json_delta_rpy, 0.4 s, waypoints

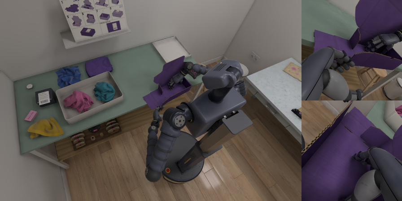R 462 -122 815, 1 1 -100, -8 100 1, 96, tips 14 -8 123, 21 105 125, 5 111 124, -13 107 122, -28 104 102. L 272 111 848, 8 -93 -35, -100 -9 0, 53, tips 15 -13 124, 21 -81 125, 4 -81 125, -13 -82 122, -28 -83 110. Base. Camera -190 564 2001, 44 -29 -85, -47 -88 6

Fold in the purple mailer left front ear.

{"right": {"position": {"x": -1.8, "y": -1.5, "z": -12.6}, "rotation": {"roll": -1.1, "pitch": 0.8, "yaw": 0.2}, "grip": 0.99, "thumb": {"thumb_x": 3.3, "thumb_y": 1.3, "thumb_z": 1.1}, "index": {"index_x": 0.1, "index_y": 2.3, "index_z": -0.4}, "middle": {"middle_x": 0.1, "middle_y": -1.4, "middle_z": 1.1}, "ring": {"ring_x": 0.1, "ring_y": -0.6, "ring_z": 0.0}, "little": {"little_x": -0.1, "little_y": -0.2, "little_z": 0.1}}, "left": {"position": {"x": 24.9, "y": -31.2, "z": 0.0}, "rotation": {"roll": -0.1, "pitch": 0.2, "yaw": -0.3}, "grip": 0.56, "thumb": {"thumb_x": 0.1, "thumb_y": 0.2, "thumb_z": 0.0}, "index": {"index_x": -0.1, "index_y": 0.6, "index_z": 0.0}, "middle": {"middle_x": 0.0, "middle_y": -0.2, "middle_z": 0.0}, "ring": {"ring_x": 0.0, "ring_y": -0.4, "ring_z": 0.0}, "little": {"little_x": 0.0, "little_y": 0.6, "little_z": 0.0}}}
